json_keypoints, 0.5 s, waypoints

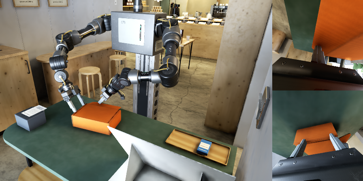R 581 -69 84, -11 44 -89, -97 -25 -1, 79. L 455 -9 82, 17 -62 -76, 97 25 1, 0. Base. Camera 1262 775 672, -77 -49 -42, -55 84 2
{"right": {"points": [593.6, -121.9, 190.5, 628.7, -56.5, 83.9, 532.6, -81.3, 83.3]}, "left": {"points": [435.0, 65.4, 173.5, 464.7, -6.9, 81.9, 445.3, -11.9, 81.8]}, "base": [0.0, 0.0, 0.000]}

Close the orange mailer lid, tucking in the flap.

{"right": {"points": [593.0, -119.1, 176.8, 627.0, -55.8, 68.6, 530.8, -81.0, 69.4]}, "left": {"points": [463.1, 71.9, 168.7, 492.4, -0.1, 76.7, 473.0, -5.1, 76.7]}, "base": [0.0, 0.0, -0.001]}
